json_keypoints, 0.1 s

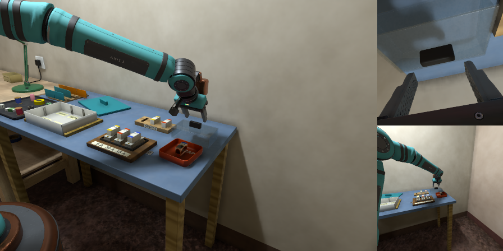R 754 -410 877, 56 12 -82, -20 98 0, 68. Camera 97 -887 1203, 72 56 -41, 63 -77 5
{"arm": {"points": [686.9, -424.5, 975.5, 763.3, -453.4, 877.1, 745.3, -367.1, 877.4]}}

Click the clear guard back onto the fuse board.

{"arm": {"points": [687.5, -424.3, 960.5, 763.8, -453.2, 862.1, 745.9, -366.9, 862.4]}}
